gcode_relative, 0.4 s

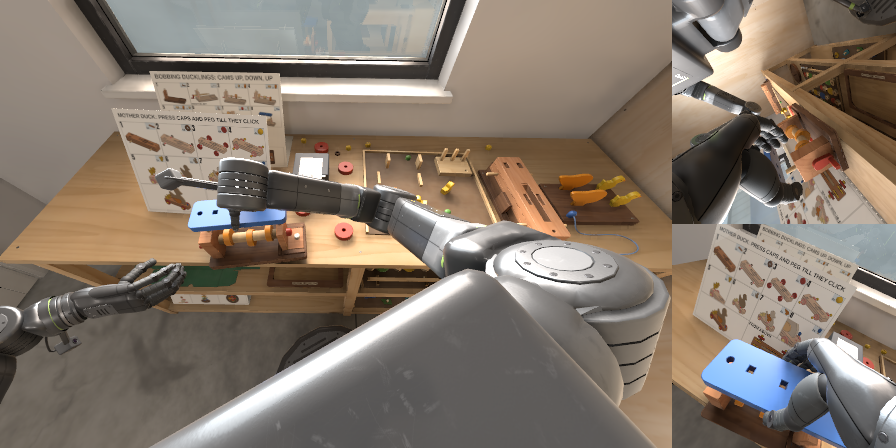R 454 27 174, 10 33 -94, 94 -33 -1, 74, tips 15 3 125, 21 92 125, 4 93 125, -13 92 122, -28 98 106. L 416 223 113, 70 -65 -31, 70 71 10, 59, tips 15 -10 124, 22 -84 125, 4 -84 125, -12 -85 122, -27 -86 109. Base. Head -27 55. Camera 65 -30 602, 49 -26 -83, -46 -89 1

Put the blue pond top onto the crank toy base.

T1 G91 G1 X-0.3 Y7.4 Z-8.4 A0.0 B0.0 C0.0 S59.7
T2 G91 G1 X-0.1 Y-0.4 Z0.1 A0.0 B0.0 C0.0 S59.4
